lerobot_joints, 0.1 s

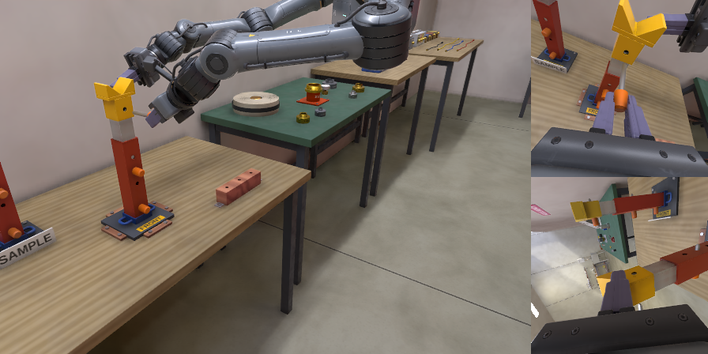R joints 63 -9 -58 42 -24 -9 -44, 722 223 388, 56 73 -38, -23 -30 -93, 0. L joints 42 70 -50 91 -37 14 -105, 600 356 343, 59 -57 -57, -57 -79 20, 20. Torso joints 518. Base. Camera 391 1250 629, -5 -89 -45, -100 6 1
{"right_j1.pos": 62.8, "right_j2.pos": -8.7, "right_j3.pos": -57.7, "right_j4.pos": 42.2, "right_j5.pos": -23.9, "right_j6.pos": -9.3, "right_j7.pos": -44.1, "right_grip.pos": 0, "left_j1.pos": 41.9, "left_j2.pos": 69.7, "left_j3.pos": -49.9, "left_j4.pos": 91.4, "left_j5.pos": -36.7, "left_j6.pos": 13.6, "left_j7.pos": -105.3, "left_grip.pos": 22, "t1.pos": 517.6, "forward.pos": 0.0, "left.pos": 0.0, "turn_left.pos": 0.0}

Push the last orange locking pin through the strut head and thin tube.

{"right_j1.pos": 62.8, "right_j2.pos": -8.7, "right_j3.pos": -57.7, "right_j4.pos": 42.1, "right_j5.pos": -24.0, "right_j6.pos": -9.2, "right_j7.pos": -44.2, "right_grip.pos": 0, "left_j1.pos": 43.8, "left_j2.pos": 67.3, "left_j3.pos": -50.5, "left_j4.pos": 89.2, "left_j5.pos": -37.6, "left_j6.pos": 13.3, "left_j7.pos": -108.3, "left_grip.pos": 0, "t1.pos": 517.6, "forward.pos": 0.2, "left.pos": -0.1, "turn_left.pos": 0.0}
